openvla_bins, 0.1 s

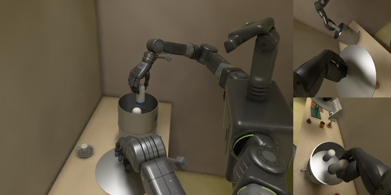R -28 -39 1105, -5 85 53, -69 36 -63, 36, tips 15 22 124, 21 72 125, 4 73 125, -12 67 122, -27 69 109. L -56 206 692, -37 74 57, -2 60 -80, 18, tips 13 -32 124, 21 -64 125, 4 -66 125, -12 -60 122, -28 -63 110. Base. Camera 854, 4 -84 -54

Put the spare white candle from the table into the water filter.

127 139 134 128 125 125 55 128 128 128 128 128 128 128 128 128 128 128 128 128 128 128 128 128 128 128 128 128 9 128 128 128 128 128 128 128 128 128 128 128 128 128 128 128 128 128 128
